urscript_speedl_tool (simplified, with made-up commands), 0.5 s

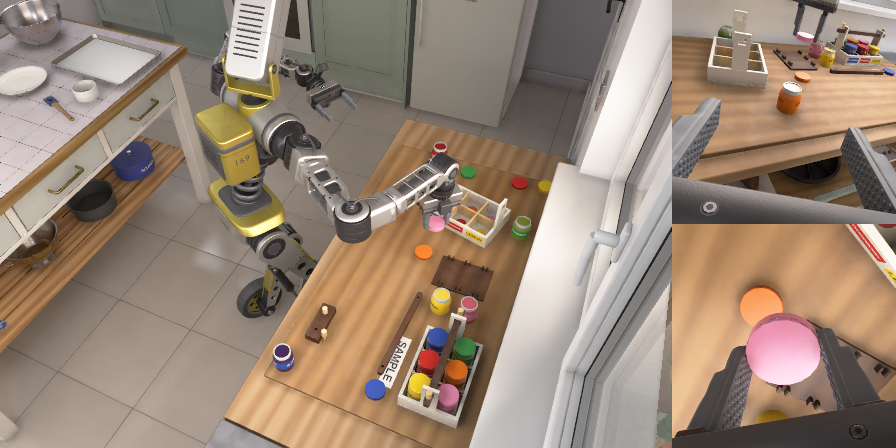R 230 1185 1080, 0 100 1, 95 0 31, 50. L -29 1125 1522, 59 17 -79, -80 0 -60, 90. Base. Camera 1328, -3 74 67, 100 4 0

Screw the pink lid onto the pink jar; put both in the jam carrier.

right: speedl(in_tool([-0.290, -0.007, -0.002, 0.00, -0.01, 0.11]), a=5)
right: rq_move(163)
left: speedl(in_tool([0.000, 0.000, 0.000, 0.00, 0.00, 0.00]), a=5)
left: rq_move(46)
set_base([0.000, 0.000, 0.000])
